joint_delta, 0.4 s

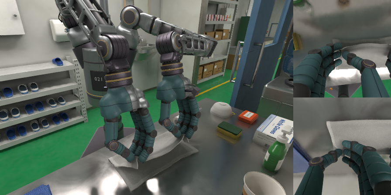R joints -26 72 7 74 -40 33 -71, 763 301 84, 22 18 -96, -63 77 0, 2, tips 0 -14 230, 37 12 233, 0 16 235, -37 12 233. L joints 79 88 87 116 -122 95 161, 621 472 83, 21 18 -96, 59 -81 -2, 2, tips 0 14 229, 37 -12 233, 0 -16 234, -37 -13 233. Torso joints 219. Camera 1198 378 493, -91 -7 -42, -8 100 1

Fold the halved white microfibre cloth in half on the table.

R505630545258537677410498t500504498i500500500m500495498r500500500 L466516504368552484435498t500499500i500500500m500502499r500499500
